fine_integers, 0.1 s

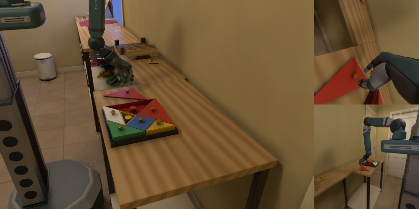R 476 -138 64, 5 -42 -91, 97 23 -5, 15, tips 15 25 124, 15 69 126, 6 43 74. Base. Camera 254 -1203 532, 30 82 -48, 94 -34 -1
47636,-13840,6448,17206,22124,-4378,1547,1533,2550,12436,1515,6866,12554,626,4329,7370,0,0,0

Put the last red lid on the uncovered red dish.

47643,-13839,4170,17216,22119,-4398,1586,1552,2557,12439,1504,6834,12547,664,4365,7444,13,0,-6
